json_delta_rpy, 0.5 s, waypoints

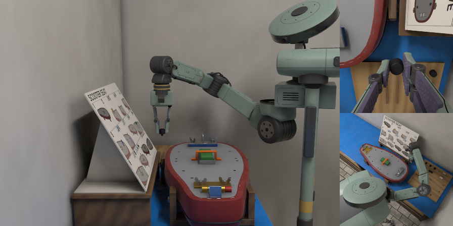R 636 171 180, 1 0 -100, 93 37 1, 21. Base. Camera 68 1431 451, 39 -91 -15, -92 -39 -2

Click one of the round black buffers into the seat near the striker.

{"arm": {"position": {"x": -88.6, "y": 78.2, "z": -13.5}, "rotation": {"roll": 0.2, "pitch": 0.3, "yaw": 0.0}, "grip": 0.09}}
